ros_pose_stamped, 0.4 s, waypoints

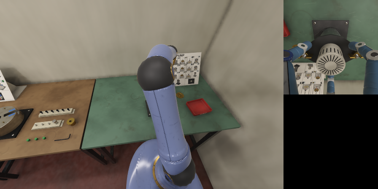R 508 -76 1093, 0 1 -100, 51 86 1, 94, tips 0 -57 147, 47 27 147, -47 27 147. Base. Head -9 49. Camera 18 140 1616, 65 -10 -75, -15 -99 0
pose: {position: {x: 0.5077, y: -0.0755, z: 1.0925}, orientation: {x: -0.264, y: -0.964, z: -0.003, w: 0.001}}
gripper: {position: 0.0938}
thumb: {thumb_x: 0.0000, thumb_y: -0.0567, thumb_z: 0.1470}
index: {index_x: 0.0466, index_y: 0.0271, index_z: 0.1470}
middle: {middle_x: -0.0467, middle_y: 0.0271, middle_z: 0.1470}
base: {forward: 0.0000, left: 0.0000, turn_left: 0.000}
head: {pan: -0.149, tilt: 0.851}

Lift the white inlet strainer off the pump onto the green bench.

pose: {position: {x: 0.5076, y: -0.0755, z: 1.0799}, orientation: {x: -0.265, y: -0.964, z: -0.003, w: -0.001}}
gripper: {position: 0.0856}
thumb: {thumb_x: 0.0000, thumb_y: -0.0531, thumb_z: 0.1459}
index: {index_x: 0.0456, index_y: 0.0258, index_z: 0.1468}
middle: {middle_x: -0.0457, middle_y: 0.0258, middle_z: 0.1468}
base: {forward: 0.0000, left: 0.0003, turn_left: 0.000}
